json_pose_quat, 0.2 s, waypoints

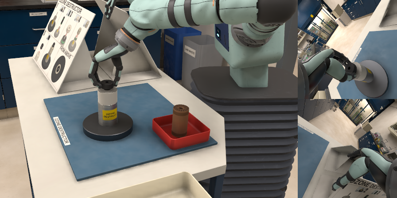R 468 32 1113, 0 0 -100, 100 0 0, 81, tips 13 -10 103, 18 89 104, 3 90 105. L 508 361 1007, 0 1 -100, -100 -5 0, 27, tips 12 -18 104, 18 -58 105, 3 -57 105. Base. Camera 456 1152 1341, -7 -90 -43, -100 6 3
{"right": {"position": [0.468, 0.032, 1.113], "rotation": [0.000, -0.707, -0.707, 0.001], "gripper": 0.081, "thumb": [0.013, -0.010, 0.103], "index": [0.018, 0.089, 0.104], "middle": [0.003, 0.090, 0.105]}, "left": {"position": [0.508, 0.361, 1.007], "rotation": [0.003, -0.725, 0.689, 0.001], "gripper": 0.027, "thumb": [0.012, -0.018, 0.104], "index": [0.018, -0.058, 0.105], "middle": [0.003, -0.057, 0.105]}, "base": [0.000, 0.000, 0.000]}

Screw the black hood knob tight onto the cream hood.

{"right": {"position": [0.468, 0.031, 1.114]}, "left": {"position": [0.508, 0.360, 1.007], "rotation": [0.002, -0.714, 0.700, -0.002], "gripper": 0.012, "thumb": [0.013, -0.036, 0.100], "index": [0.017, -0.044, 0.100], "middle": [0.004, -0.050, 0.103]}}
